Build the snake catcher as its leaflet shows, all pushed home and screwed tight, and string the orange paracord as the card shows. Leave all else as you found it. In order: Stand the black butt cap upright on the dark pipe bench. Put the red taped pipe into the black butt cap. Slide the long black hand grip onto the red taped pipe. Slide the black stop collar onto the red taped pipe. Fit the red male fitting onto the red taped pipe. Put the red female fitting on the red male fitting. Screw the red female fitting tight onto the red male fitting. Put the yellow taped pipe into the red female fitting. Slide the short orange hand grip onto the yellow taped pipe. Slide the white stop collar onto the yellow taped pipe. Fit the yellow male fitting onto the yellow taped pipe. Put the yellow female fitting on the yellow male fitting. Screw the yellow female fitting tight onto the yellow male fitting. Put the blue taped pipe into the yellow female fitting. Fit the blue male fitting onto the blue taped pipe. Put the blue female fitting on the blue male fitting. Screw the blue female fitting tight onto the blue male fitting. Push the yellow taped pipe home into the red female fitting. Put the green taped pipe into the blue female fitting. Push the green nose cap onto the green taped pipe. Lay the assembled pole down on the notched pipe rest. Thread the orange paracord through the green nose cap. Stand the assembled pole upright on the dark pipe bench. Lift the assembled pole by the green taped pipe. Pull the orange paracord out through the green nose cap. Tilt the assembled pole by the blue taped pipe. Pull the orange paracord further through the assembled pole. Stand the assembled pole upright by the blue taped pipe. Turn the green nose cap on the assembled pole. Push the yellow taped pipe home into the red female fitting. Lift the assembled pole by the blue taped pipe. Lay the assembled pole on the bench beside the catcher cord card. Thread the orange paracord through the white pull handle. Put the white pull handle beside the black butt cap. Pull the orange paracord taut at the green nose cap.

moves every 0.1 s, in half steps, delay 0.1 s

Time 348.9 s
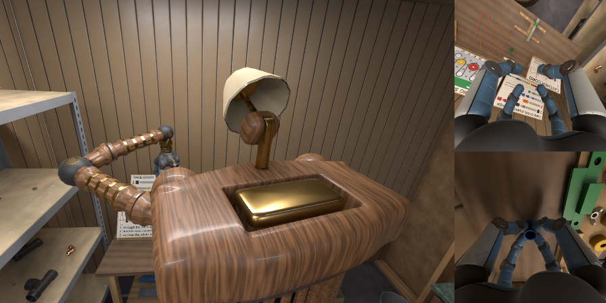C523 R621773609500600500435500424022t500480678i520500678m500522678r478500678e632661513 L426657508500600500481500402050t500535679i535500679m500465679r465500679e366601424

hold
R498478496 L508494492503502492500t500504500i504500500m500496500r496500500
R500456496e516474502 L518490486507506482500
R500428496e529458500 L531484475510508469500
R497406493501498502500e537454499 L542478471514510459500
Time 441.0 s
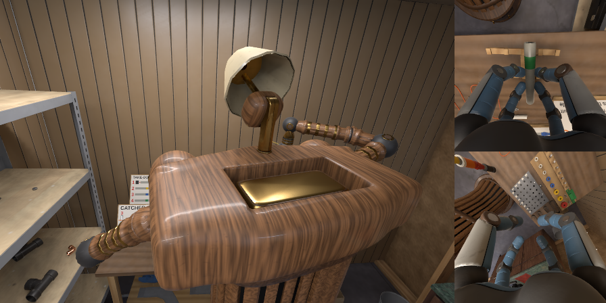C523 R587641519500600500598500517049t500466679i535500679m500534679r465500679e680578473 L434757489500600500434500425031t500525679i525499679m501474679r475501679e382672399

R498462496e498462505 L498464496e502462504
R498474496e498470505 L499474498e504468505
Le504484505
hold
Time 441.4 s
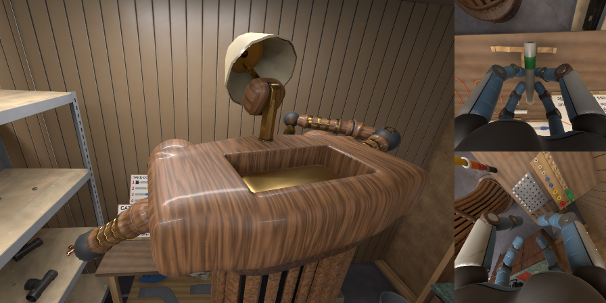C523 R586634519500600500598500517049t500466679i535500679m500534679r465500679e680570473 L434750489500600500434500425031t500525679i525499679m501475679r475501679e383664399

hold
Li490505495m497508496r507496497
hold
L500492496500498500500
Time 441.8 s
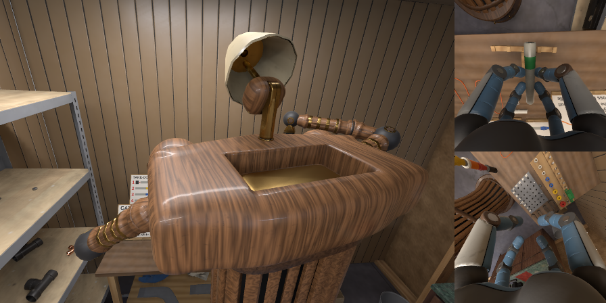C523 R586634519500600500598500517049t500466679i535500679m500534679r465500679e680569473 L434751489500600500434500425031t500525679i525499679m501475679r475500679e383664399

R500498496 L505478496498496496500
L512458497494494492500
L521434497488488488500
L527416501484484483500
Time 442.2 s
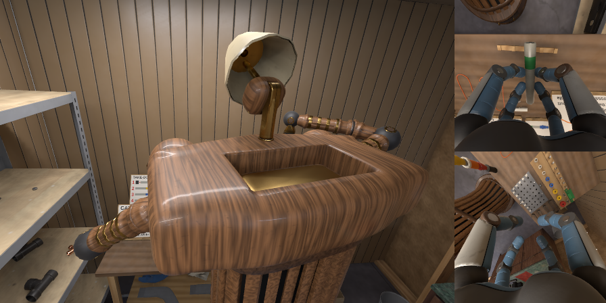C523 R587634519500600500598500517049t500466679i535500679m500534679r465500679e680569473 L436744488504600497437500422031t500525679i525499679m501475679r475500679e383663399

L532406503482482480500
L534402502481480478500e501490532
L533400501481480478500e492478536
L531400501480480476500e479458540
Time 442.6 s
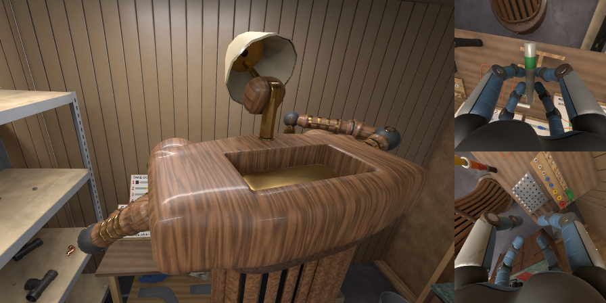C523 R587634519500600500598500517049t500466679i535500679m500534679r465500679e680569473 L443723489520597486449498414031t500525679i525499679m501475679r475500679e383662405

L533402501480480476500e477450541
L531402501480480476500e475444537
L533400501480480476500e483458531
L533400501480480476500e496480526
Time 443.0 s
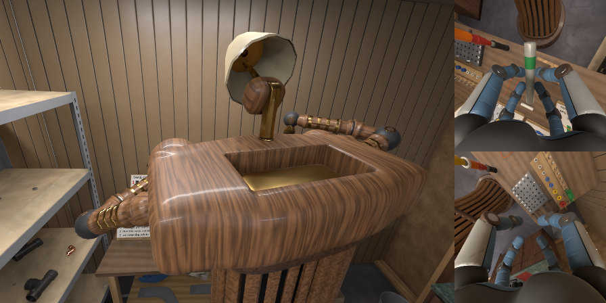C523 R587634519500600500598500517049t500466679i535500679m500534679r465500679e680569473 L452698489541588476464492407031t500525679i525499679m501475679r475500679e377649413

L533402501480480476500e503492521
L533402501480478474500e504492518
L533400501480478474500
L533402501480480476500
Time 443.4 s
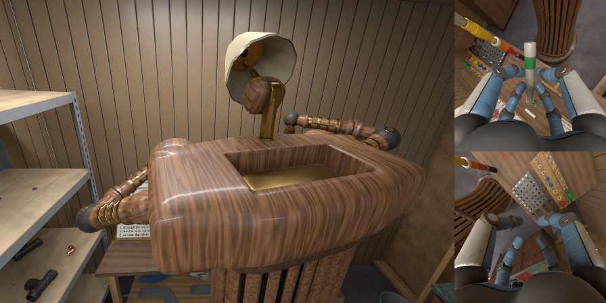C523 R587634519500600500598500517049t500466679i535500679m500534679r465500679e680569473 L460679490557578473476484404031t500525679i525499679m501475679r475500679e377647416

L533402501480480476500
L535402500480480476500e500494511
L534402498480480476500e500494509
L532402499480480474500m496508496e501498506
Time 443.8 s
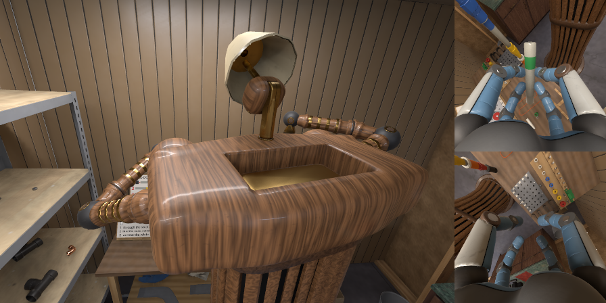C523 R587634519500600500598500517049t500466679i535500679m500534679r465500679e680569473 L468657490572563473487473404031t500525679i525499679m501475679r475500679e377646419

L534402498481478473500e502502504
L535402500482478475500e509512505
L534402498480480476500e514520507
L534402498480480474500e511514504
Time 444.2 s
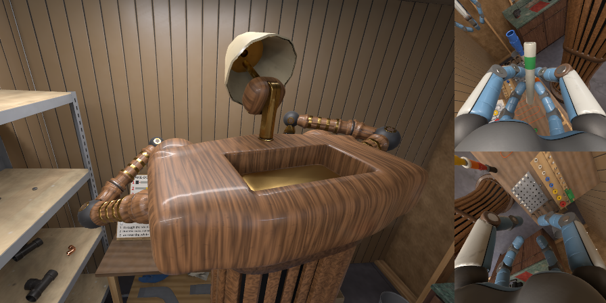C523 R587634519500600500598500517049t500466679i535500679m500534679r465500679e680569473 L476635491586546478497461408031t500525679i525499679m500474679r475500679e377645420

L537404499481478473500e504508500
L541408499481478473500
L555416500479476472500
L570432500478474470500
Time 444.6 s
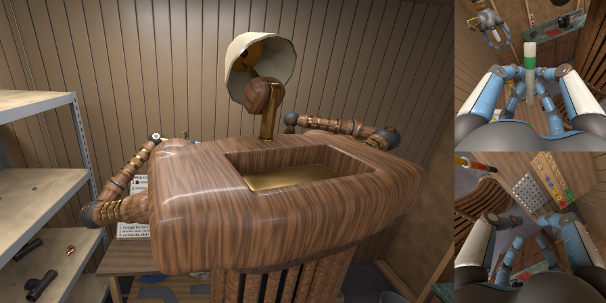C523 R587634519500600500598500517049t500466679i535500679m500534679r465500679e680569473 L485614492595528487503448415031t500525679i525499679m500474679r475500679e378647420

L586458501478476470500e525540498
L595480502481478473500
L591498503483480477500
L577510501485482481500
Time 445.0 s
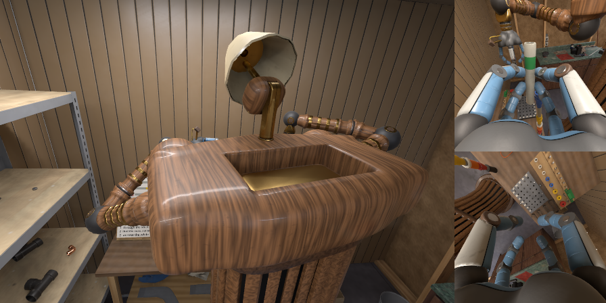C523 R587634519500600500598500517049t500466679i535500679m500534679r465500679e680569473 L505605493600509500506435425031t500525679i525499679m500474679r475500679e382653421

L550520500492488486500
L523522498496492491500
L505514498e506514489
hold
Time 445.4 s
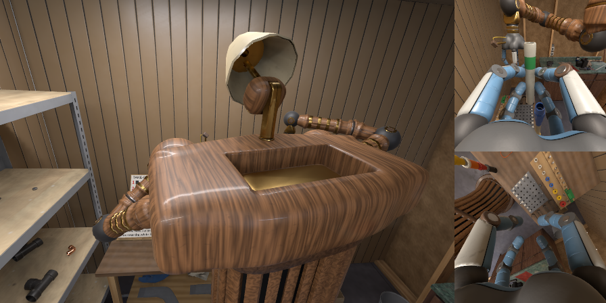C523 R587634519500600500598500517049t500466679i535500679m500534679r465500679e680569473 L515609494600500508505429429031t500525679i525499679m500474679r475500679e388662418

hold
hold
hold
hold
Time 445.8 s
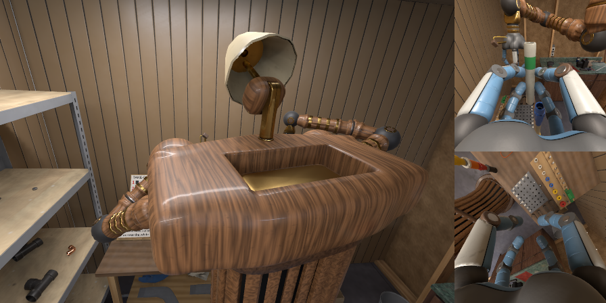C523 R587634519500600500598500517049t500466679i535500679m500534679r465500679e680569473 L515609494600500508505429429031t500525679i525499679m500474679r475500679e387662418

L499500494
hold
hold
hold
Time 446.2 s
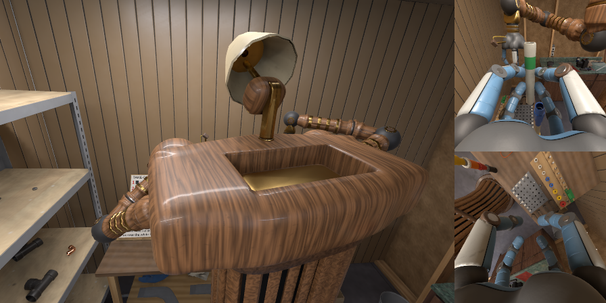C523 R587634519500600500598500517049t500466679i535500679m500534679r465500679e680569473 L515609493600500508505429429031t500525679i525499679m500474679r475500679e387662418

L498500495
L499500492
L499502487
L498502486
L497502484
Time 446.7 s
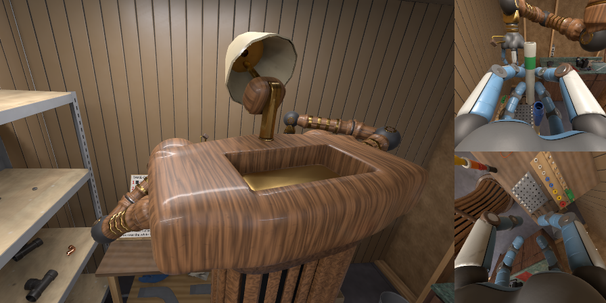C523 R587634519500600500598500517049t500466679i535500679m500534679r465500679e680569473 L515610492600500508505429429031t500525679i525499679m500474679r475500679e388662417

L497502484
L498502486
L498502486
L498502486
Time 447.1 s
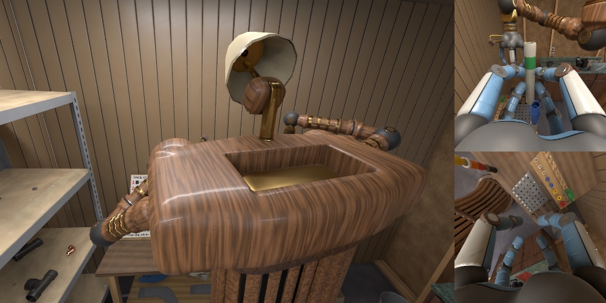C523 R587634519500600500598500517049t500466679i535500679m500534679r465500679e680569473 L515611490600500508505429429031t500525679i525499679m500474679r475500679e388663415

L498502486
L498502486t501493497m496507497r508495496
L498502486
L499504487501500502500
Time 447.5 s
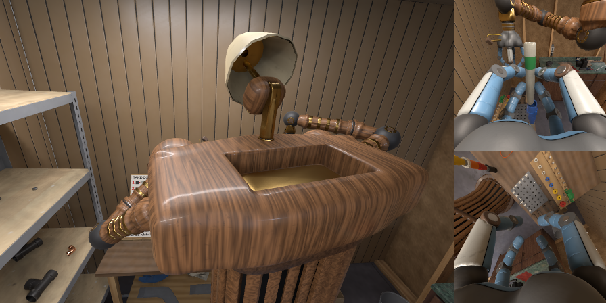C523 R587634519500600500598500517049t500466679i535500679m500534679r465500679e680569473 L514611487600500508505429429031t500525679i525499679m500474679r475500679e388665412

L499508492
L498510496
L498510496
L498510496
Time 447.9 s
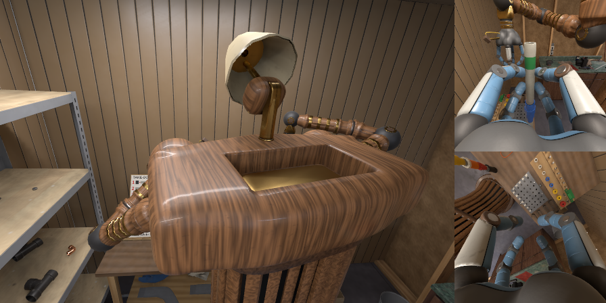C523 R587634519500600500598500517049t500466679i535500679m500534679r465500679e680569473 L514613486600501508506430429031t500525679i525499679m500474679r475500679e388666411

L498510496
L498510496
L498510495
L498510495
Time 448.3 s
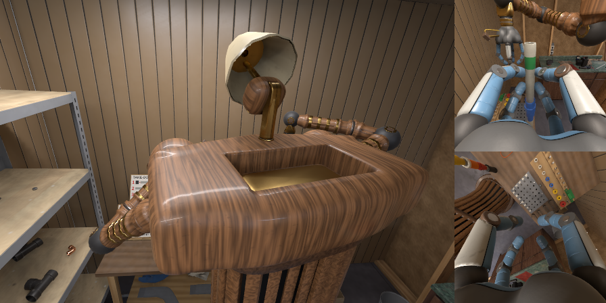C523 R587634519500600500598500517049t500466679i535500679m500534679r465500679e680569473 L514616487600501508506430429031t500525679i525499679m500474679r475500679e389667409

L498506496
hold
hold
hold
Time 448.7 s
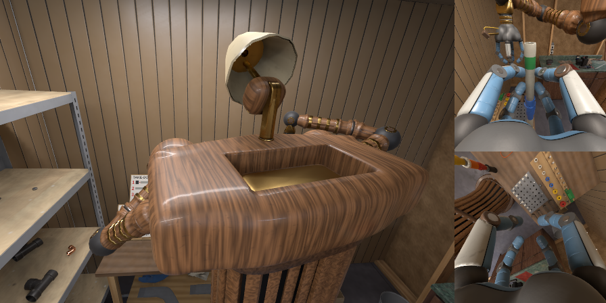C523 R587634519500600500598500517049t500466679i535500679m500534679r465500679e680569473 L514617487600501508506430429031t500525679i525499679m500474679r475500679e390668408

hold
hold
L496498495
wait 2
Li491504496r507496497
Lt500497498i496503498m498504498r504498498
Lt500501500i500501500m500499500r499500500
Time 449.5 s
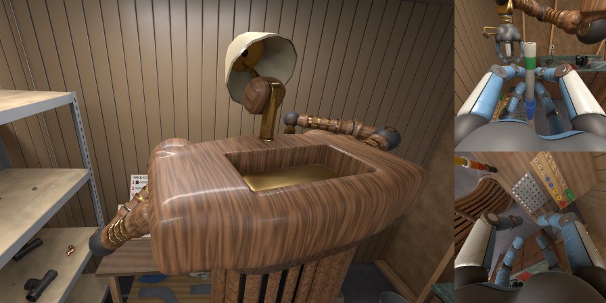C523 R587634519500600500598500517049t500466679i535500679m500534679r465500679e680569473 L514617486600501508506430429031t500525679i525499679m500474679r475500679e389668408

Li501500500
Lt500502500i501500500m500498500r498500500
Lt500502500i502501500m500498500r498499500
Lt500503500i503501500m500497500r497499500
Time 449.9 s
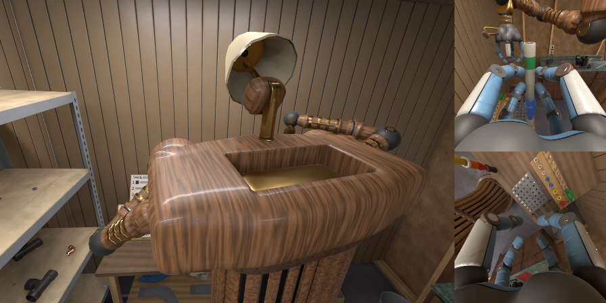C523 R587634519500600500598500517049t500466679i535500679m500534679r465500679e680569473 L514617487600501508506430429035t500527679i527498679m501472679r473500679e389668408

Lt500507500i507501500m499494500r494500500
Lt500505500m499496500r495500500
Li503501500
hold
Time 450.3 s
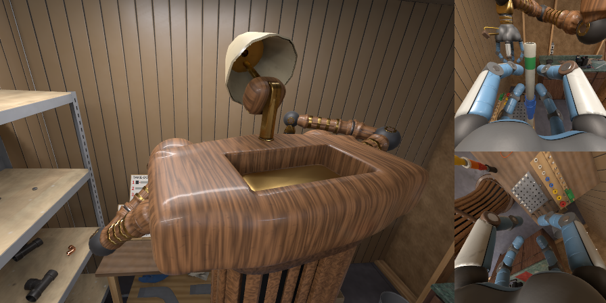C523 R587634519500600500598500517049t500466679i535500679m500534679r465500679e680569473 L514617486600501508506430429046t500533679i533499679m500467679r468500679e389668408

hold
hold
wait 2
L484500494
L466500493
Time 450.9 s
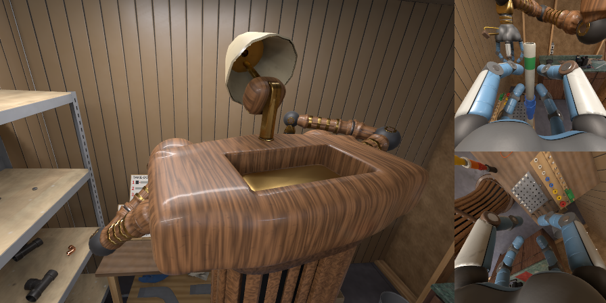C523 R587634519500600500598500517049t500466679i535500679m500534679r465500679e680569473 L514617487600501508506430429046t500533679i533500679m500467679r467500679e389668408

L442502493e490500467
L418508493499500503500
L414530503501502513500
L428560519503506523500
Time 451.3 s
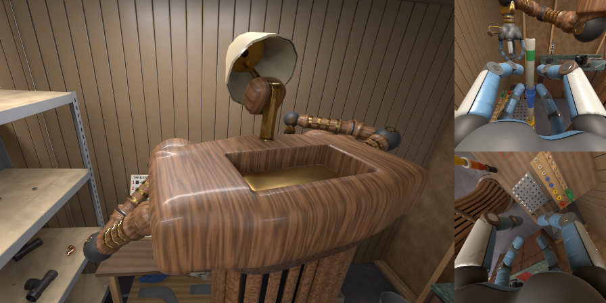C523 R587634519500600500598500517049t500466679i535500679m500534679r465500679e680569473 L502618486600501509507429429046t500533679i533500679m500467679r467500679e388669400

L447582533502506530500
L461590539501506532500e469454525
L469592538502508534500e469450534
L468592536503506536500e474454536
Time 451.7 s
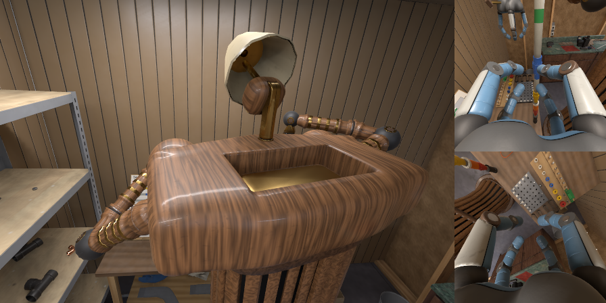C523 R586634519500600500598500517049t500466679i535500679m500534679r465500679e680569473 L488638494597523504519434427046t500533679i533500679m500467679r467500679e381660403

L468592536503504536500e478456538
L468592536503504536500e480456539
L468592536503506536500e486460543
L468592536503506536500e489462544
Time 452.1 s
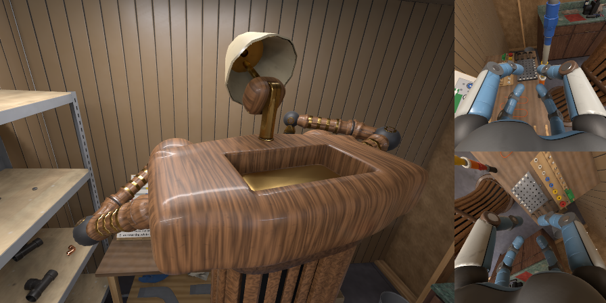C523 R587634519500600500598500517049t500466679i535500679m500534679r465500679e680569473 L482657501590544501530441425046t500533679i533500679m500467679r467500679e378654408

L471592537502504534500e492462545
L469590538504504533500
L468592536505504535500
L470592535503504536500
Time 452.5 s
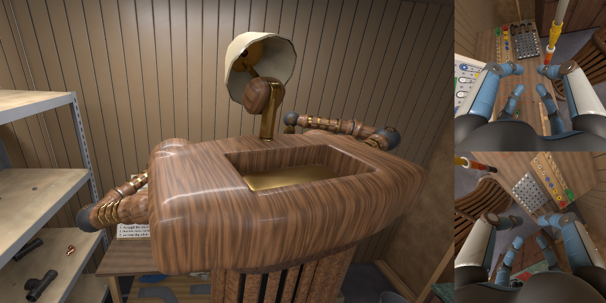C523 R587634519500600500598500517049t500466679i535500679m500534679r465500679e680569473 L475679510576565498540451422046t500533679i533500679m500467679r467500679e377647418

L470592535503504536500e507468554
L470592535505504535500e511470554
L471592537505504535500e517480554
L471592537505504535500e523486556
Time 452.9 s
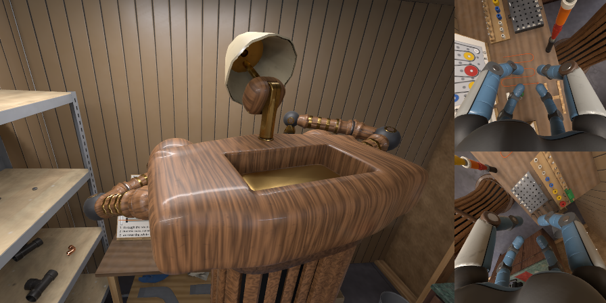C523 R587634519500600500598500517049t500466679i535500679m500534679r465500679e680569473 L466703520554584497548466419046t500533679i533500679m500467679r467500679e380641431

L470592535505506535500e527488556
L470592535505506535500e532492558
L472594536505504535500e539498557
L472594536504504533500e544500559
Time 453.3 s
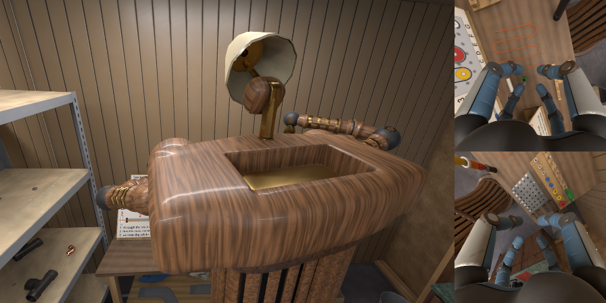C523 R587634519500600500598500517049t500466679i535500679m500534679r465500679e680569473 L460722528534594497550479416046t500533679i533500679m500467679r467500679e385639440

L472594535504504533500e549504557
L473596534506504532500e555512554
L479596527506504528500e557522545
L486596517504502520500e557532534
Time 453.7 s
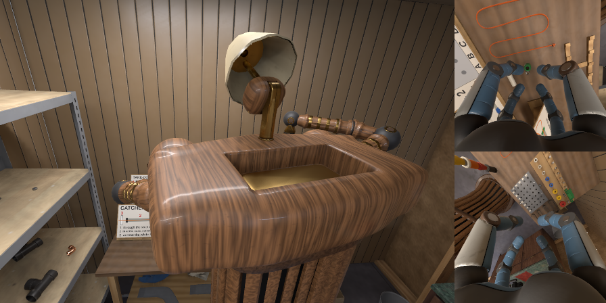C523 R587634519500600500598500517049t500466679i535500679m500534679r465500679e680569473 L453744537510599498551493414046t500533679i533500679m500467679r467500679e395640452

L492582508503502512500
L497560499
L500534496
L500512496
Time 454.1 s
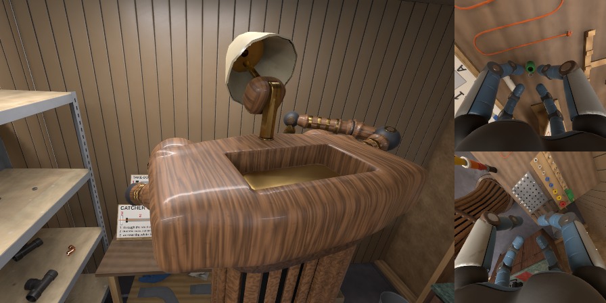C523 R587634519500600500598500517049t500466679i535500679m500534679r465500679e680569473 L450762540500600499549499413046t500533679i533500679m500467679r467500679e405647457

hold
hold
hold
hold
